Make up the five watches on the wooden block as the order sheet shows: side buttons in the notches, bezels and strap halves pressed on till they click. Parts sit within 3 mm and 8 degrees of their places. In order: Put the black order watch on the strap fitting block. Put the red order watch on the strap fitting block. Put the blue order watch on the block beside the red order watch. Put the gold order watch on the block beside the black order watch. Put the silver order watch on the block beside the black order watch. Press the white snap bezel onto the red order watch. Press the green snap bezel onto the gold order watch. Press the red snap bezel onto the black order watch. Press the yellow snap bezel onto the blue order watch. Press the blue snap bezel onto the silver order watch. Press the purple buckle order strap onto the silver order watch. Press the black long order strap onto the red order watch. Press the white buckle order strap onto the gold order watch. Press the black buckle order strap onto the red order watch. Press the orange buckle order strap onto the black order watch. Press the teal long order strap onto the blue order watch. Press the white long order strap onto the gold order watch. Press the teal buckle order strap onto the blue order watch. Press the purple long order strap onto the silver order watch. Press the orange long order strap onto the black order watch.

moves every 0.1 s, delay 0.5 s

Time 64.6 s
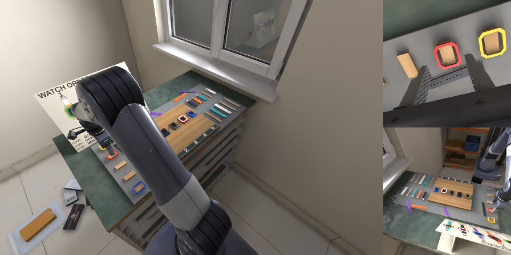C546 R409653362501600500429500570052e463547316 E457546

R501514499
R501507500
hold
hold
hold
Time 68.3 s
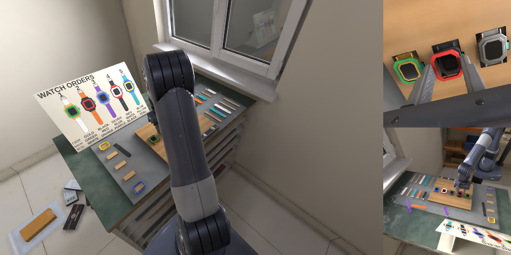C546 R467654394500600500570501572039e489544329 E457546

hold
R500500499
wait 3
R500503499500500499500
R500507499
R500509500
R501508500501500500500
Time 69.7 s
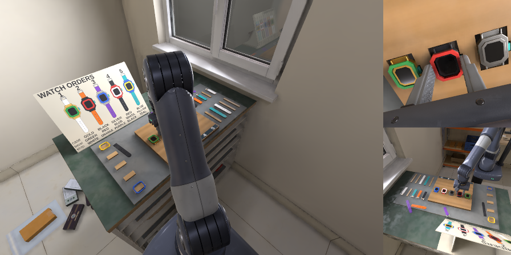C546 R466657394501600499570500572039e488546331 E457546

hold
hold
R501499499
hold
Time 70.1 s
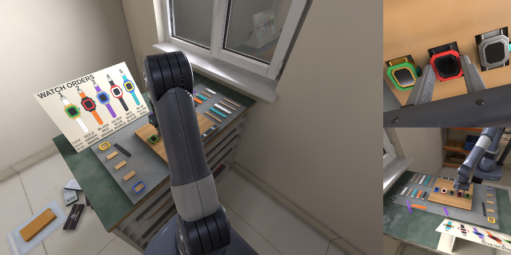C546 R467657394501600500570499572039e488546331 E457546

R501501499
R500503500
hold
hold
hold
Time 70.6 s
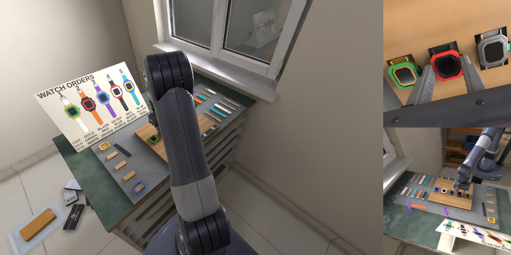C546 R467656394501600500570499572039e488545331 E457546

R501500499500500500514
R501500499500500500513
hold
hold
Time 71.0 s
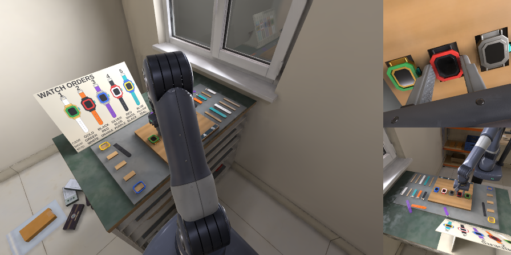C546 R466657394501600500570499572039e488546331 E457546

hold
hold
R495489498500497500500
R486481496500492500500
R467485490500482500500
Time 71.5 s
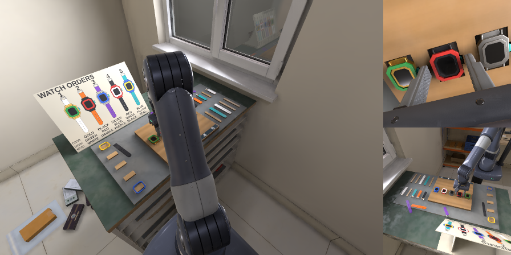C546 R467657394501600500570499572052e488546331 E457546

R449494485500471500500
R441499483500464501500
R442500484500461501500
R442500483500458501500
R443500483500458500500
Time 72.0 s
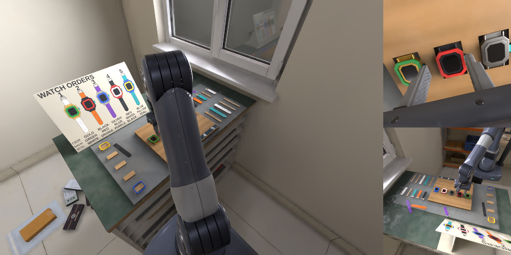C546 R464653393501600500566499575052e487545329 E457546

R443499484500458501500
R443500484499459501500
R446500484499464501500
R453500486500471501500
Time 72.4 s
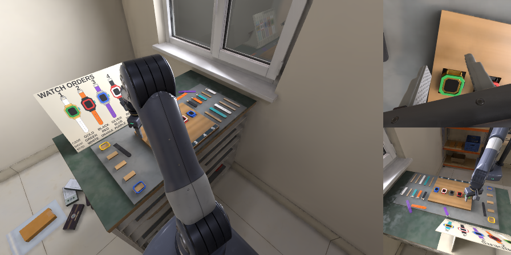C546 R440652387501600500521499598052e477546326 E457546

R463501489500479501500
R473502492500486500500
R486501495500493500500
R496500498500498501500
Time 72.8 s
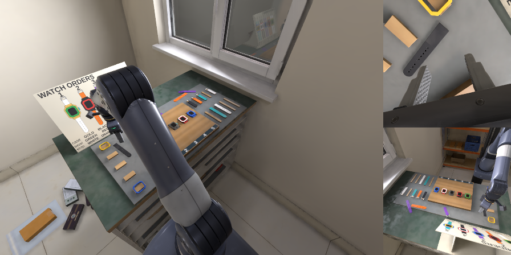C546 R414652380500600500458500591052e464552325 E457546

hold
hold
hold
hold
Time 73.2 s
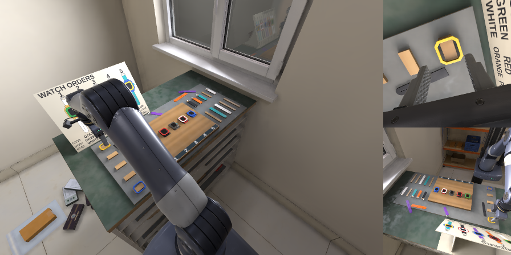C546 R397653375501600500430501572052e455559324 E457546

R502499501
hold
hold
hold
R501510500501500500500
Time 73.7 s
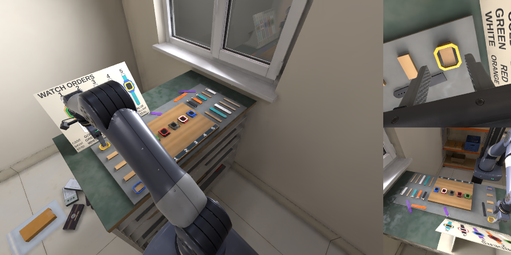C546 R396653375500600500429500570052e454560324 E457546

R501521501
R501521500
R502514500
R502507499
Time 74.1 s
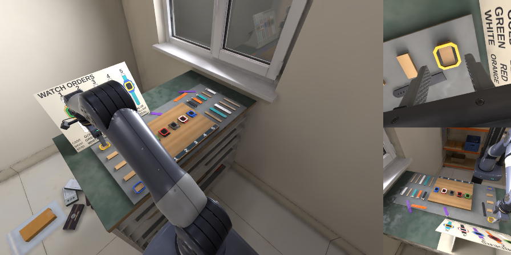C546 R396653375500600500429500570052e454560324 E457546

hold
hold
hold
R501499500500500500479
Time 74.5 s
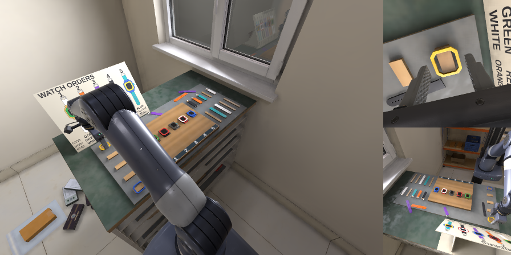C546 R396660375500600500429500570052e453562325 E457546

hold
R501499500
hold
hold
hold
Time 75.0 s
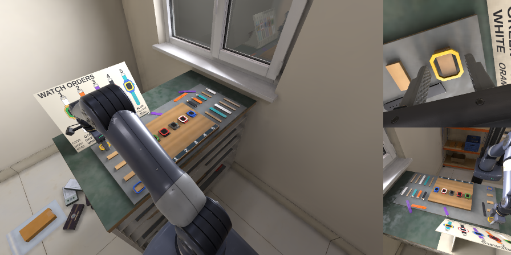C546 R396662375500600501429500570052e452563326 E457546

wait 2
R503485501500501500500
R509472504500504500500
R527474513500511500500
R546485523500516500500
R557492530500520500500
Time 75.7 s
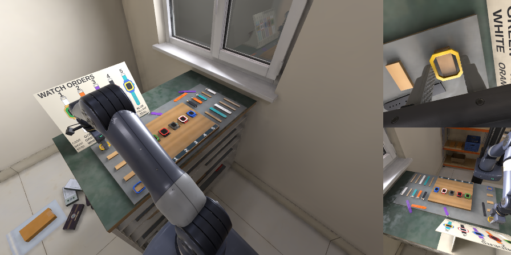C546 R396662375500600501429500570039e452563326 E457546

R558497529500523500500
R560500530500526500500
R559500530500527499500
R559499530500528499500
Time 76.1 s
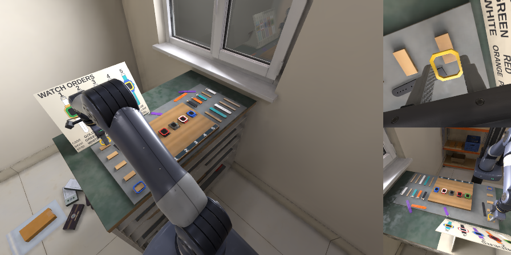C546 R401654378500600501435500576039e457558325 E457546

R559499530500528500500
R559499530500528500500
R558499529500528500500
R560499530500529500500
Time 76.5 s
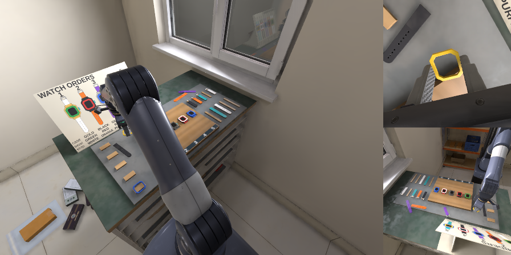C546 R426652391500600500464500593039e470553330 E457546

R559500530500527500500
R558500530500525499500
R557499529500524499500
R553499527501520500500
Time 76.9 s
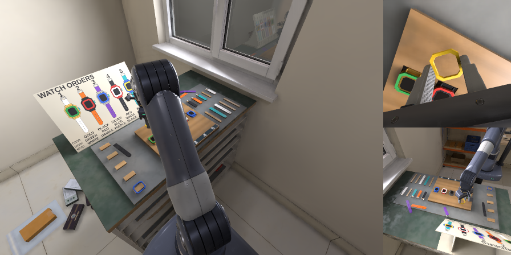C546 R452652404500600500506500600039e481552336 E457546

R548500524501517500500
R536504518500512499500
R526507513500509499500
R513505506
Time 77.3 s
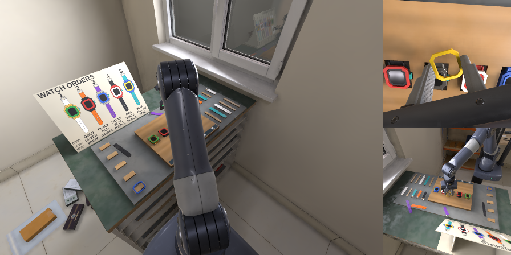C546 R478652417499600499546501589039e493555343 E457546

hold
hold
hold
hold
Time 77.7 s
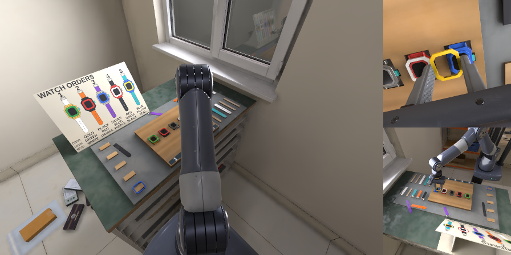C546 R498653427499600499567501574039e503562349 E457546

hold
R499499499
hold
hold
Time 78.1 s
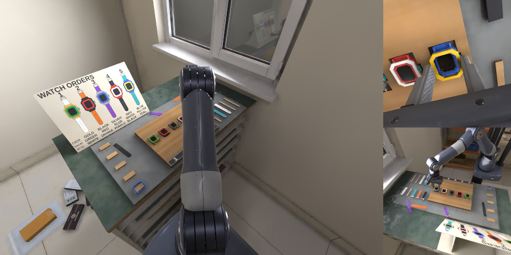C546 R502654429500600500570500571039e504563351 E457546

hold
R501503498
R501507497500501500500
R501509497
R500508498
R500505499
R500503499
R501500499
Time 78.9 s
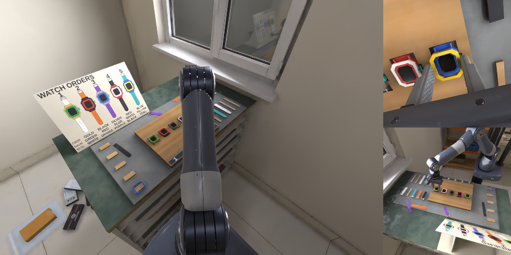C546 R501655429500600500570500571039e504563351 E457546

R501496499
hold
hold
hold
